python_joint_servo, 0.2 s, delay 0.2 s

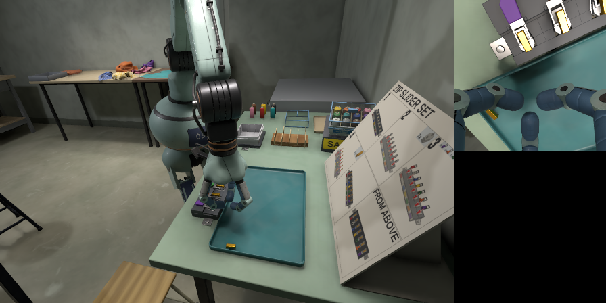R joints 19 43 91 3 40 -95, 507 -183 54, -1 0 -100, 28 96 0, 16, tips 0 -16 132, 13 8 133, -14 8 133. Torso joints 288. Base. Camera 878 -403 433, -75 46 -48, 56 82 -8
arm.servo_j([0.332, 0.753, 1.581, 0.060, 0.697, -1.667])
arm.gripper.move(0.016)
arm.move_thumb(0.000, -0.016, 0.132)
arm.move_index(0.013, 0.008, 0.133)
arm.move_middle(-0.014, 0.008, 0.133)
torso.move(0.288)
base.move(0.000, 0.000, 0.000)

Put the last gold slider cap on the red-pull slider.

arm.servo_j([0.370, 0.921, 1.288, 0.064, 0.817, -1.570])
arm.gripper.move(0.015)
arm.move_thumb(0.000, -0.015, 0.132)
arm.move_index(0.014, 0.008, 0.133)
arm.move_middle(-0.014, 0.008, 0.132)
